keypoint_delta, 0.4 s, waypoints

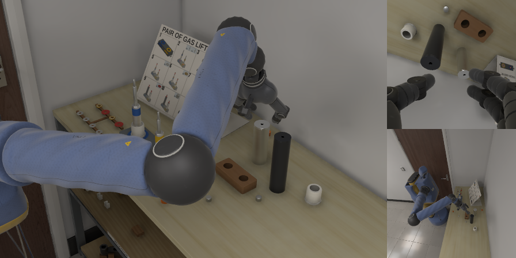R 191 834 1276, 23 87 44, -87 -2 50, 53, tips 0 -38 176, 15 37 178, -15 37 178. Base. Camera 1114, 0 57 82, 100 0 0

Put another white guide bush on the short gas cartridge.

R639555450498498515481500499t500500500i500499500m500501500 B500500500
